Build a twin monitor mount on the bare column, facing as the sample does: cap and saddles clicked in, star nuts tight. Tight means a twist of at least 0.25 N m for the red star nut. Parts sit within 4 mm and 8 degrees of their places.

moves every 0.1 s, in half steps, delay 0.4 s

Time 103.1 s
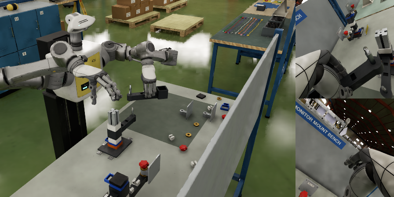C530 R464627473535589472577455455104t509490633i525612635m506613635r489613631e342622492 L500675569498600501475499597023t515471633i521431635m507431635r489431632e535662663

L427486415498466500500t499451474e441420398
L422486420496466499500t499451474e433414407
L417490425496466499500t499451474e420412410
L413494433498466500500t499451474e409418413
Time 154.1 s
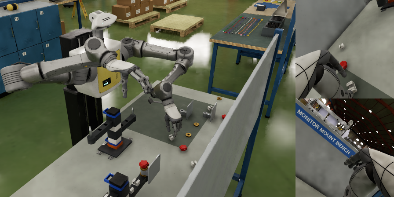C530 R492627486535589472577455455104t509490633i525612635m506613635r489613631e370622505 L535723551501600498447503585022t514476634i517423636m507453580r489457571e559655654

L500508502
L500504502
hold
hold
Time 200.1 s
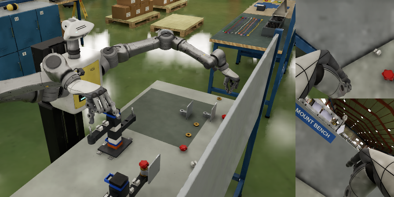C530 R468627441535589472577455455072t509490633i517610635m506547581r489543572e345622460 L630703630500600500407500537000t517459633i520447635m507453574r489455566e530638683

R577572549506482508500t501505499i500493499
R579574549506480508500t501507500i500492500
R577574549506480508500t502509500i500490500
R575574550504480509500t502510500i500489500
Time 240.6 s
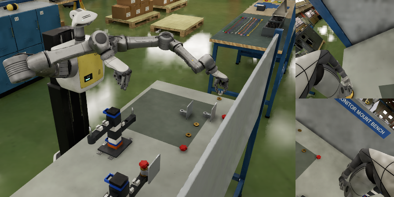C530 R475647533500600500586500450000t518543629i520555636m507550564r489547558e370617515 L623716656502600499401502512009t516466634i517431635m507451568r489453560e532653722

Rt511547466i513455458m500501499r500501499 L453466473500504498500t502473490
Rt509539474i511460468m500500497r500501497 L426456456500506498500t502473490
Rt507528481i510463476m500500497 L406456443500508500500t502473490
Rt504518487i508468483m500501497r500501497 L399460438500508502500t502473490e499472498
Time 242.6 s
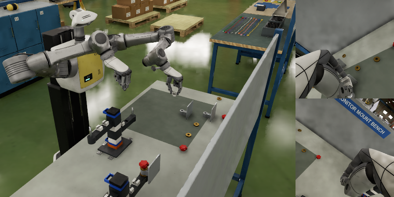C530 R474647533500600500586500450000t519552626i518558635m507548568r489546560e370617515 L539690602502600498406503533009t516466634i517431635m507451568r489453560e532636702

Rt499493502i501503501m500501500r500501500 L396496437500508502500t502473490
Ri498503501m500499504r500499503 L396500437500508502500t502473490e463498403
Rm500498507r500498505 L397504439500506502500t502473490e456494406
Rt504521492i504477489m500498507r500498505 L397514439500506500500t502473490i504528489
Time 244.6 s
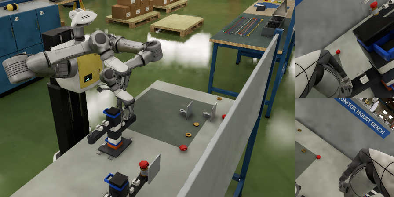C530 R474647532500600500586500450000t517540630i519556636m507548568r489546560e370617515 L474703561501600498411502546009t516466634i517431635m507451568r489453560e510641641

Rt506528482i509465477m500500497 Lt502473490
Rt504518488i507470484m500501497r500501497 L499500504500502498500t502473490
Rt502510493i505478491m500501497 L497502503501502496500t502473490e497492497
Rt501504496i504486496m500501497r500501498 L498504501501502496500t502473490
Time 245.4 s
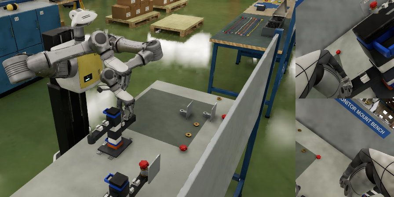C530 R474647533500600500586500450000t518546628i519555635m507549566r489547559e370617515 L474704561503600499412503548009t516466634i517431635m507451568r489453560e509640640

Rt504521492i504479490m500498507r500498506 L499508504t502473490
Rt509542477i509459470 L499506504t502473490
Rt511546469i513456461m500501499r500500499 Lt502473490
Rt509538475i511461469m500500497 Lt502473490
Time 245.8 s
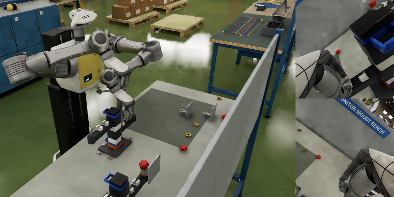C530 R474647533500600500586500450000t517540629i519554635m507548568r489546560e370617515 L474706561503600499412504548009t516466634i517431635m507451568r489453560e509642640

Rt506528481i509465477m500500497 Lt502473490
Rt504518488i507470484m500501497r500501497 Lt502473490
Rt502510493i505478491m500501497 Lt500486496i502515496
Rt501504497i504487496m500501497r500501498 Lt500501500i500501500
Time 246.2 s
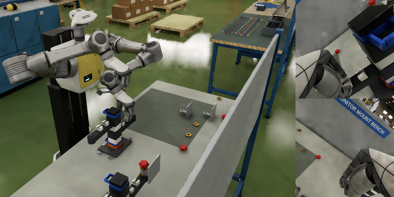C530 R474647532500600500586500450000t519551628i518557635m507548569r489546561e370617515 L474707561503600499412504548009t516466634i517431635m507451568r489453560e509642640

Rt500498500i502496500m500501497r500501498 Li500499500
Rt499493502i500503501m500501499r500501499
Rm500499503r500500502 Lt500500499
Rm500498506r500499504 Lt500501500i500500499
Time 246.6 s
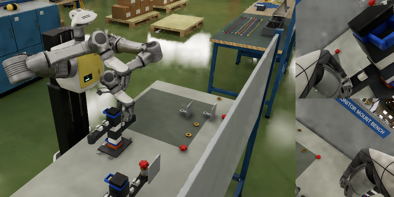C530 R474647533500600500586500450000t519547628i518555635m507549566r489547559e370617515 L474707561503600499412504548010t516467634i517430636m507451568r489453560e509642640

Rt504520491i504481491m500498507r500498506 Lt499505500i500496500m500500501
Rt509540475i509462471m500500504r500498504 Lt499506500i500495500m500501506r500502505
Rt510545468i512458462m500501499r500500499 Lt499504500m500502508
Rt508536475i510464471m500500497 Li500499500m500502508r500501506
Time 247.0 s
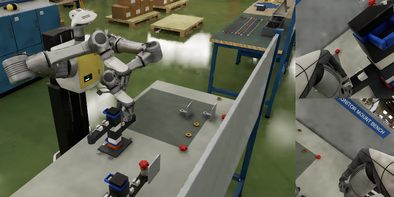C530 R474647533500600500586500450000t517540629i519554635m507549566r489547559e370617515 L474707561503600499412504548013t515469634i516428636m507451568r489453560e509642640

Rt506527483i509468479m500500497r500501497 Li500501500m500500506r500501506
Rt504518489i507473486m500500497r500501497 Lm500500502r500501505
Rt502511494i505480492m500501497 L500488502m500500502r500501504
Rt501504498i504488497m500501497r500501498 L500468502m500500502
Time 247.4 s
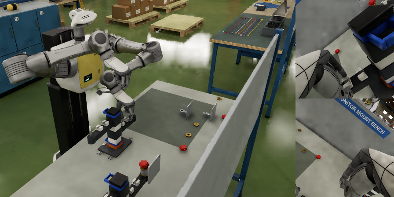C530 R474647533500600500586500450000t519550626i518555634m507548570r489546561e370617515 L474707561503600499412504548019t515474634i516423635m507454575r489455565e509642640

Rt500498501i502496500m500501497r500501498 L499464504
Rt499493502i501503501m500501498r499501499
Rm500499503r500499502
Rm500498506r500499504 L500498502
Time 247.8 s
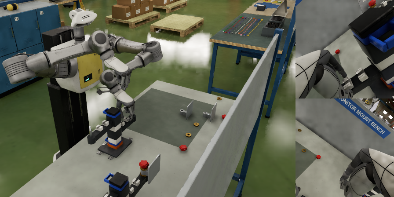C530 R474647532500600500586500450000t519547627i518555635m507549566r489547559e370617515 L474705561503600499412504548019t515474634i517424635m507454578r489456571e509642640

Rt504520491i503481490m500498507r500498506
Rt509540475i509463471r500499504 Lt501497500i500503500
Rt510544468i512458462m500501499r500500499 Lt501496500i500505500
Rt508536476i510464472m500500497 L500498502498502500500i500505500
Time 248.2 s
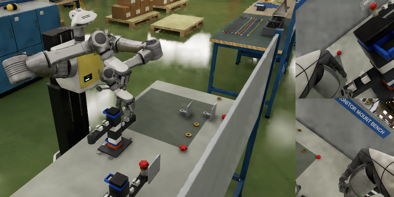C530 R474647533500600500586500450000t517539629i520553635m507548568r489546560e370617515 L474702561503600499412504548019t515474634i517424635m507453580r489456571e509640640

Rt506526484i509468480m500500497 Lt501497500i500505500
Rt504518489i507473486m500500497r500501497 Lt501497500i500505500
Rt502511494i505480492m500501497 Li500505500
Rt501506498i503488497m500501497r500501498 L500498502499502498500t500497501i500506500
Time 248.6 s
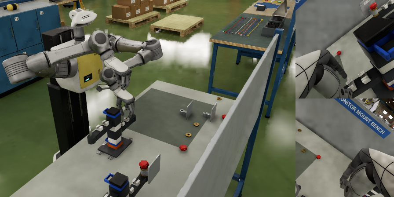C530 R474647533500600500586500450000t519549626i518555634m507548570r489546561e370617515 L474702561504600498412504548013t515471634i517428636m507453580r489456571e509640641

Rt500499500i502498500m500501497r500501498 Lt500497501i500506500
Rt499495502i501504502m500501499r500502499 Lt501496500i501506500
Rm500500503r500500502 L499498504498500500500t501494500i501506500
Rm500499506r500498504 Lt501494500i501506500
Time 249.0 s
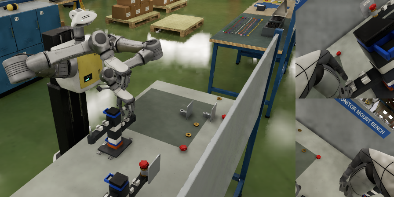C530 R474647533500600500586500450000t518545628i518553635m507549566r489547559e370617515 L474702561504600498413505549007t516468634i517435636m507453580r489456571e510640641

Rt502510498i501491497m500498506r500498505 L501498502498502500500t501495500i501505500
Rt507533485i507467480m499499505r500498504 L501502502t501495500
Rt511548467i511453458m500500501r500500502 L499510504t501495500
Rt509542471i510458464m500500497r500501497 L497516503t501495500i500501500
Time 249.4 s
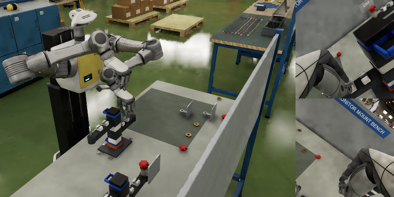C530 R474647533500600500586500450000t517540630i520555636m507549568r489547560e370617515 L474702561505600497413506549000t516462635i518442636m507453580r489456571e510640641

Rt507533478i510463473m500500497r500501497 L498518501t501485494i502516494m500500499r500500499
Rt505522485i509467480m500500497r500501497 L500524502t504466482i507537480m500500497r500500497
Rt503514491i507474488m500501497r500501497 L501528502t507452467i512549463m500500496
Rt502507495i504482493 L504530501t510446457i515555451r500500497
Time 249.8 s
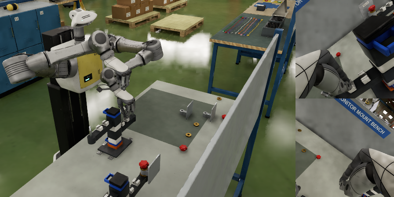C530 R474647533500600500586500450000t519548629i518555635m507548571r489545564e370617515 L475703561505600496414506550000t517457635i518444636m507453580r489456571e510640641

Rt500501498i503491498m500501497r500501498 L504528501t510447458m500500497r500500497
Rt499494501i501501501m500501497r500501498 Lt510447458m500500497r500500497
Rt499494502i501503501m500501500r500500501 Lt509449459m500500497r500500497
Ri500503501m500499504r500499504 Lt509449459i515556451m500500497r500499497
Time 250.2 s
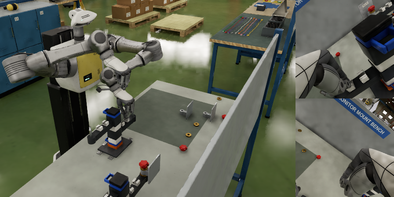C530 R474647533500600500586500450000t519548628i518555635m507548567r489547559e370617515 L474704561505600495414507550000t518453633i518445636m507453576r489456569e510642641

Rt502511497i502487495m500498507r500498506 Lt509450460m500500497r500499497
Rt507534484i507463478 L504528501t509450460m500500497r500499497
Rt511548466i511451456m500500502r500500501 L504530499t509450460m500499497
Rt510543469i511455460m500501497r500501497 Lt509450460r500499498
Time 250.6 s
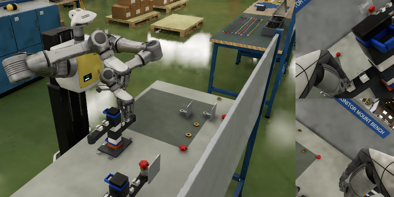C530 R474647533500600500586500450000t517541629i519557636m507549566r489547559e370617515 L474704561506600495414508550000t519451632i518443635m507453572r489456564e510642641

Rt508535475i510460469m500500497r500501497 Lt511454465i514553458m500499497r500499498
Rt505524483i509463477m500500497r500501497 Lt509460472i511548466m500499497r500499497
Rt504516488i508469484m500501497r500501498 Lt508467478i510542474m500499497
Rt502510493i506477491m500501497r500501498 Lt506474484i508535481m500499497r500499498
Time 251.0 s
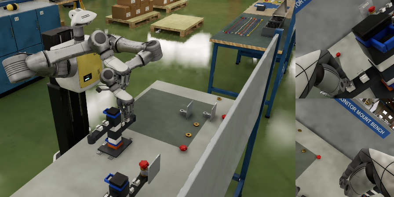C530 R474647533500600500586500450000t519551627i518557635m507548570r489546562e370617515 L474704561506600495414508550000t519451632i518443635m507452569r489455561e510642641

Rt501504497i504486496m500501497r500501498 Lt504480489i505526488m500499497r500499498
Rt500498500i502496500m500501497r500501498 L500522502t503487492i503516493m500499497
Rt499493502i501503501m500501499 L500512502t508464478i509536476m500500502r499499501
Rm500499503r500499502 L498494501t512448459i514550454m500501504r500500502e498488500
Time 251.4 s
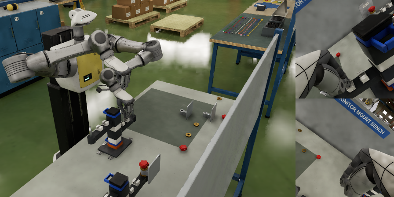C530 R474647533500600500586500450000t519548627i518555635m507549566r489547559e370617515 L475704561506600495414508550000t518454633i518445635m507451565r489454558e510642641

Rm500498506r500499505 L497478503t512447460i514550454r500500502
Rt505522490i504479489m500498507r500498506 L497478503i514552453
Rt509542474i509461469 Lt510456464i515557452r500500501
Rt510544469i512459463m500501499r500501499 Lt510458465i516560451
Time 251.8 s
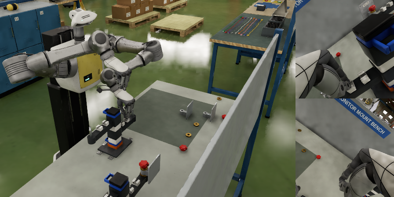C530 R474647532500600500586500450000t517541629i520554635m507550564r489547558e370617515 L475704561505600496413507550000t518455632i518447635m507450565r489453558e510642641

Rt508535476i510464472m500500497r500501497
Rt506526484i509468480m500500497
Rt504517490i507473487m500501497r500501497 Lt509461467i515560454m500500499
Rt502510494i505481492m500501497 Lt508467474i513555463m500499497r500499498
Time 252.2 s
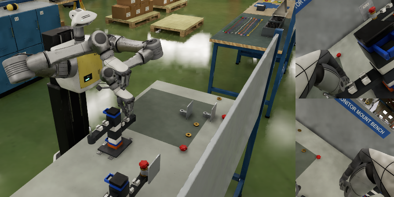C530 R474647533500600500586500450000t519548627i518554634m507548571r489546563e370617515 L474701561505600496414506550000t520444629i517438636m507451567r489453560e510639641

Rt501504498i504488497m500501497r500501498 Lt506473480i511549471
Rt500498500i502498500m500501497r500501498 Lt505479485i509543478m500499497r500499498
Rt499494502i501504501m500501499r500501499 Lt503485490i507534485m500499498r500499498
Rm500499504r500499502 Lt502491493i505524491m500499498r500499498
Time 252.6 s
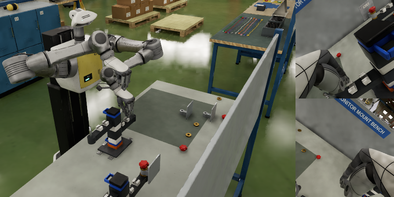C530 R474647532500600500586500450000t519548627i518555635m507549567r489547559e370617515 L475701561505600496414506550000t520444629i517438636m507451567r489453560e510639641

Rm500498506r500498504 Lt501495495i502512497
Ri499504501m500498506r500498505 Lt501499497i501500500m499500500
Rm500499504r500499504 Lt497520503i499478503m500501504r500501502
Rt500502501i499502501m500500503r500499503 Lt492546503i497454501m500502511r500504506
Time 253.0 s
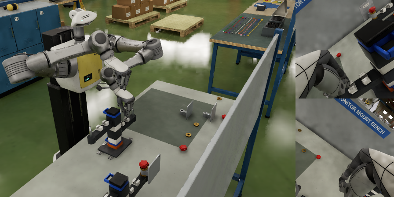C530 R474647533500600500586500450000t517541629i520553635m507550564r489547558e370617515 L475701561505600496414506550000t518452631i518443636m507450564r489453558e510639641

Rt500503501i499501500 Lt491554501i498446496m500503514r500503509
Rt500503502i500499500 Li500463494m499501509r500500509
Rt500503501i500498499m500500501r500500501 Lt498516498m500500506r500500508
Lt499505500i500496499m500500504
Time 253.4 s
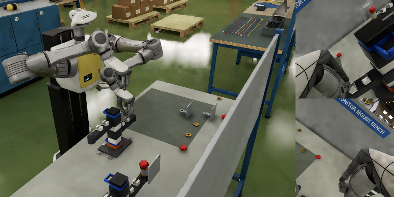C530 R474647533500600500586500450000t517540630i519554635m507547571r489545563e370617515 L475701561505600496414506550007t516464632i517432638m507451566r489453558e510639641

Lt500501500i500500501m500500503r500501503
Rt500502500
L501498504t501496501i500503501
Ri500497499 L512486519t501493501i500505501
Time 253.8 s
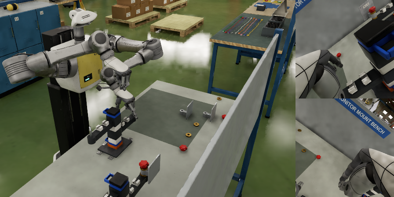C530 R474647533500600500586500450000t517542632i518555635m507548573r489545565e370617515 L475701561505600496414506550076t509511632i516385633m507453579r489456570e510639641

L528474539t502490501i500507502
L557466554500504500500t502489501i500508501
Ri501497499 L584464561500506500500t502489500i500506499e558480594
L606474549501508502500t502489497e557488601
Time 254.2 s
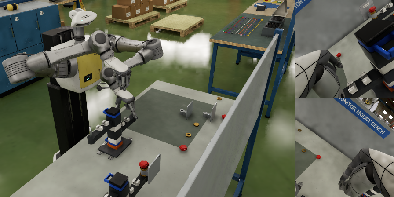C530 R474647532500600500586500450000t517543632i518556635m507548573r489545565e370617515 L476700562505600496414506550070t509508633i516391635m507453580r489456571e511638643

L616488531501512502500t503488493i500502498e548502595
L620504513501514502500t503489490i500504499e537518578
L621516499502514500500t503490492i500507496e529526562
L618528488502514500500t502491496i500510493e519530541
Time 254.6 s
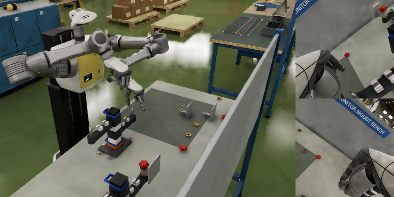C530 R474647533500600500586500450000t517543632i518556635m507548573r489545565e370617515 L493694574504600496416506554049t512493633i517402636m507453580r489456571e522635661

L613536481500514502500t500499498i499510490e514534528
L610544476500514502500i500509492e509540512
Rt500502500 L607550471500514500500e503542495
L602558466500514500500i501504498e498544481
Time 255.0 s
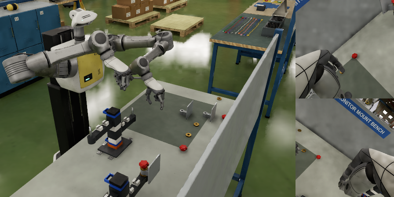C530 R474647533500600500586500450000t517543632i518556635m507548573r489545565e370617515 L519697574502600498422503563031t515479623i517410632m507453580r489456571e529639675

L596564465500514500500t500499500i500503499
L583570468500512500500t500497500i500503500
L566572472498510500500t501496500
L543566481t500499500
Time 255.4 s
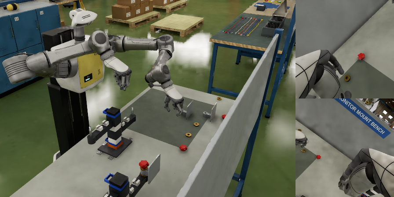C530 R474647533500600500586500450000t517543632i518556635m507548573r489545565e370617515 L543708567500600500429500571029t514481622i517419624m507453580r489456571e530646676

L521556488499502498500t500487498i502514496m500500498r500500498
L506534493499502498500t500499500i500500499m500500499r500501500
L500512500t500500501i500497501m500500501r500500501
L498500501i499493502m500500501r500500501
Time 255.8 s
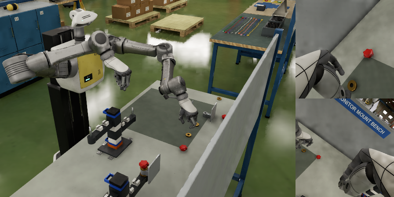C530 R474647532500600500586500450000t518543632i518556636m507548573r489545565e370617515 L558721562499600500435499576024t515478622i517422624m507453580r489456571e528655670

Lt500502500
hold
hold
L498498501
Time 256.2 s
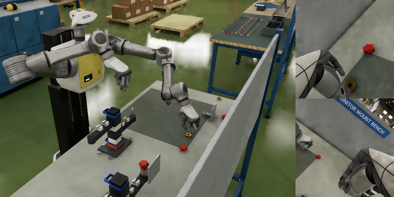C530 R474647533500600500586500450000t518543632i518556636m507548573r489545565e370617515 L560728561500600500436500577021t515476622i517423623m507453580r489457571e527661667

hold
L498498501
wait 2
L499510504e497504493
L499524504e496514493
L499528504e494518488
L499526504e494518488
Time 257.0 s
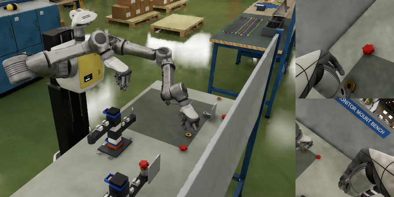C530 R474647533500600500586500450000t518543632i518556636m507548573r489545565e370617515 L559728560500600500436500577022t515476622i517423624m507453580r489457571e527661667

L499522504500500500500e495518495
L499514504
L499506504
L499506504
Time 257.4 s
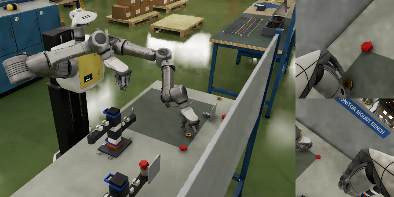C530 R474647533500600500586500450000t518543632i518556636m507548573r489545565e370616515 L559733560500600500436500577022t515477622i517423624m507453580r489457571e526663666

Lt500500501i500499501
hold
Lt500499501i500500501
Lt501495501i500504501
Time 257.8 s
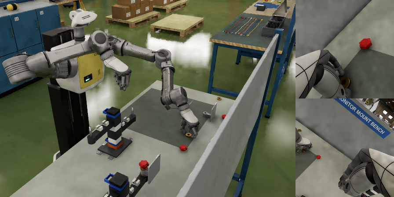C530 R474647533500600500586500450000t518543632i518556636m507548573r489545565e370617515 L559735560500600499436501577022t515477622i517423623m507453580r489457571e526665666

Lt501495500
Lt501495500
Lt501495500i501504500
Lt501496500
Lt500494498i501506498
Lt502478492i504522490m500500497r500500497
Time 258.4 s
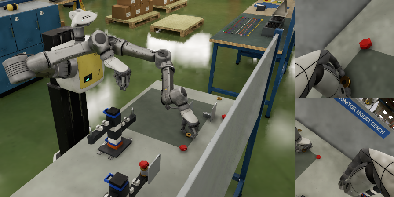C530 R474647533500600500586500450000t518543632i518556636m507548573r489545565e370617515 L560735560500600499436501577016t516472622i517426623m507453580r489457571e526665666

Lt504464483i507534479
Lt505460480i508537476m500500496r500500497
Lt505459479i508537475m500500497r500500497
Lt505460479i508538475m500500497r500500497
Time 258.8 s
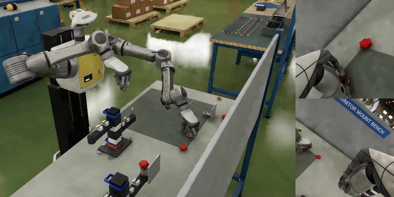C530 R474647533500600500586500450000t518543632i518556636m507548573r489545565e370617515 L560735560500600499436501577013t517469621i518428622m507453579r489457571e526665666

Lt505462480i509540474m500500497r500500497
Lt504463480m500500497r500499497
L500502502t504464480m500500497r500499497
Lt504464480m500500497r500499497
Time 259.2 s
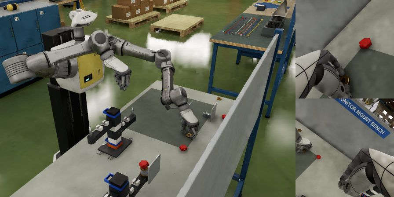C530 R474647533500600500586500450000t518543632i518556636m507548573r489545565e370617515 L559735560500600500436501577011t517466621i518425622m507453575r489457567e526665666

Rt500501499 L499500504t504464480m500500497
L499500504t504464480m500499497r500499498
Lt504464480i510542473
Lt504464480m500499499r500498499
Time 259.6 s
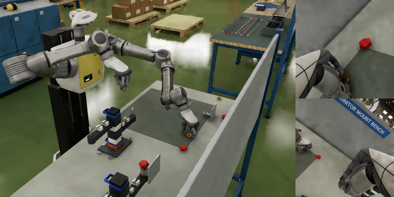C530 R474647533500600500586500450000t518543632i518556636m507548573r489545565e370617515 L559735560500600500436500577010t517465621i517424622m507453571r489456563e526665666

Lt504464480
Lt504465480
Lt504465480
L497496503t504465480
L482478506t504465480
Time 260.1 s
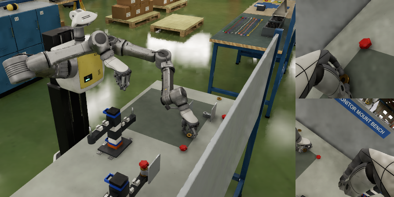C530 R474647533500600500586500450000t518543632i518556635m507548573r489545565e370617515 L559735560500600500436500577011t517465621i517424622m507452568r489453560e526665666

L461456509500502500500t504465480
L433438515500504500500t504465480
L409432520500506502500t503465480
Rt500502500 L398430524500506502500t503465480e509452525
L394434523501506502500t503465480i510544472
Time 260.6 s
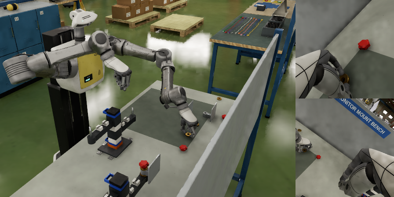C530 R475647532500600500586500450000t518543632i518556635m507548573r489545565e370617515 L555731561500600500436500577010t517464621i517423622m507452568r489453560e527662669

L392438522502506500500t503465480
L390444524501506502500t503466480
L392444524501506502500t503466480e497462497
L390444524501506502500t503466480e491456486
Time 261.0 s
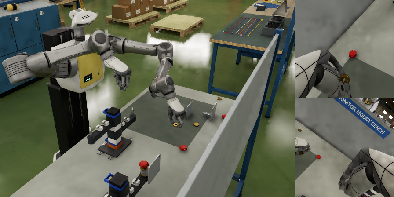C530 R474647533500600500586500450000t518543632i518556635m507548573r489545565e370617515 L534716565500600499439501579010t517464621i517423622m507452568r489453560e530652675

L386446523501506502500t503466480e490462481
L386450523500506500500t503466480e487462476
L394458523500506500500t503466481
L405468521501506502500t503466481
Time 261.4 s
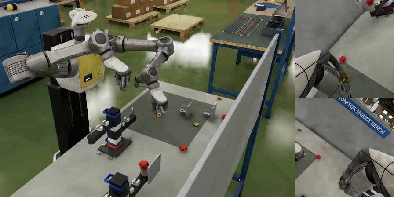C530 R474647533500600500586500450000t518543632i518556635m507548573r489545565e370617515 L511704570500600499442501582010t517464621i517423622m507452568r489453560e529644675

L424484517501506502500t503466481
L443498514t503466480
L472502508t502466480
L491500504t502466481
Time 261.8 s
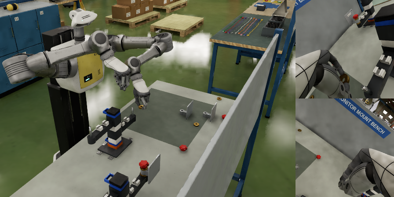C530 R474647532500600500586500450000t518543632i518556635m507548573r489545565e370617515 L488696574500600498446502584010t517463621i517423622m507452568r489453560e527637670

Lt502466481
Lt502466481
Lt502466480
L499500504500500502500t502466480
